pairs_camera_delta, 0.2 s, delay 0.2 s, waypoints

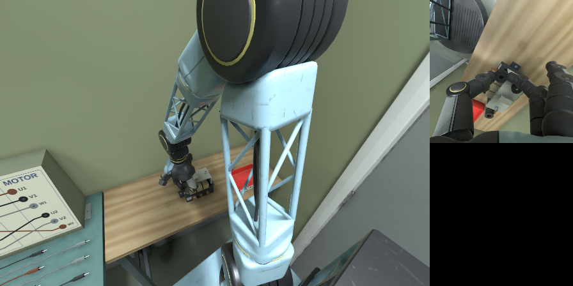R -133 189 788, -1 75 67, -82 -39 42, 20, tips 0 -23 174, 30 99 175, 0 21 177, -30 97 175. Camera 1648, 0 -75 -66

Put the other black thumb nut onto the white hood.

position x=+36 y=-41 z=+25 rotation rx=-0.2 ry=-6.9 rz=-6.4 grip=-14 thumb thumb_x=+0 thumb_y=+27 thumb_z=-13 index index_x=+0 index_y=+0 index_z=+0 middle middle_x=+0 middle_y=-44 middle_z=-25 ring ring_x=+0 ring_y=-3 ring_z=+1
